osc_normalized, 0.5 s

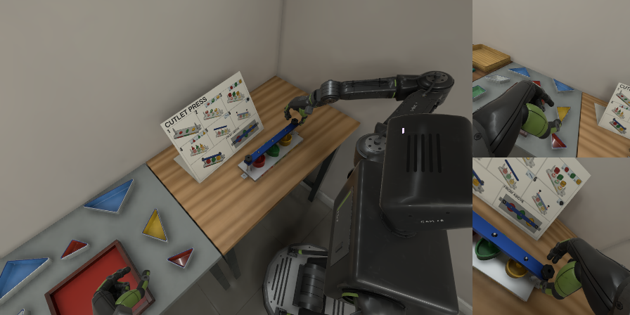R 287 -507 120, 2 1 -100, 92 -39 1, 44, tips 15 17 124, 23 76 125, 6 76 125, -10 41 64, -21 39 59. L 522 254 323, 14 -75 -64, -98 -18 -1, 18, tips 15 -24 124, 15 -70 126, 7 -44 74, -10 -40 66, -21 -39 59. Base. Camera 245 258 886, 24 -53 -81, -94 -32 -6

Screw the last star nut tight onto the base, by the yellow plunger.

[0.164, 0.463, 0.301, 0.368, -0.140, 0.097, 0.09, 0.000, 0.000, 0.000, 0.000, 0.000, 0.000, 0.000, 0.000, 0.000, 0.000, -0.006, 0.006, 0.000, 0.000, 0.000, -0.001, 0.000, 0.000, 0.000, 0.000, 0.000, 0.64, 0.000, 0.000, 0.000, 0.000, 0.000, 0.000, 0.000, 0.000, 0.000, 0.000, 0.000, 0.000, 0.000, 0.000, 0.000, 0.000, 0.000, 0.000]
